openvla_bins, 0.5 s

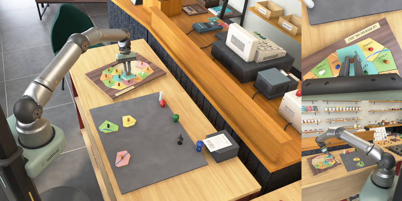R -136 -164 1809, 9 93 36, -95 19 -25, 10. Base. Camera 1134, 1 -76 -65

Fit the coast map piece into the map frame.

116 107 151 129 72 80 1 128 128 128
